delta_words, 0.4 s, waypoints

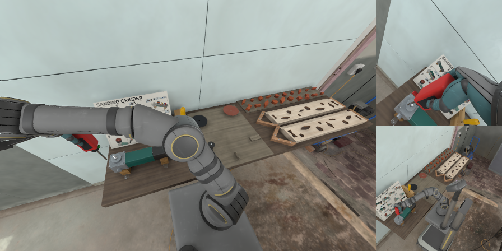R -363 351 248, 0 100 -1, -34 1 94, 36, tips 13 14 105, 17 62 105, 3 63 105. Base. Camera 674, 0 76 65, 100 0 0

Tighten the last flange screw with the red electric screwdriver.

R left 4 down 31 near 9 cw 6 close 15t502533489i500479493m500488496 B500500500
